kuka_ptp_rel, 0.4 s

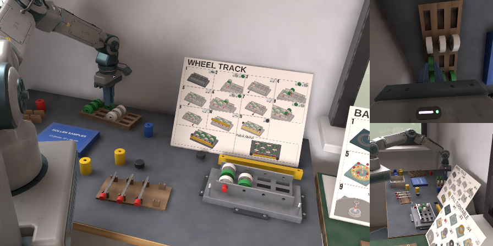R joints -5 77 -48 66 57 60 78, 674 -197 50, 0 0 -100, -82 57 1, 13. Torso joints 599. Base. Camera -526 -219 648, 85 -20 -50, -19 -98 7

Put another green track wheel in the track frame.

PTP_REL {A1 -1.44, A2 -5.38, A3 -3.21, A4 4.73, A5 -0.74, A6 3.06, A7 -2.55}
GRIP(6.1)
SET_torso({t1 1.9})
